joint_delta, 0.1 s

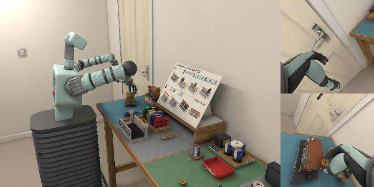R joints 111 46 -99 110 -131 56 -123, 501 4 95, -1 0 -100, 85 53 0, 17, tips 12 25 104, 18 57 106, 3 54 105. L joints 47 82 -23 97 95 -81 49, 562 416 147, 0 0 -100, -100 0 0, 66, tips 13 0 104, 18 -78 105, 3 -79 106. Torso joints 212. Base. Camera -77 -1472 658, 38 86 -33, 91 -41 -2

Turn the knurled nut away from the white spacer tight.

R539423485486421724734485t502515495i499487496m501494498 L501499499498500499499500t500500500i500501500m500500500 B500500500
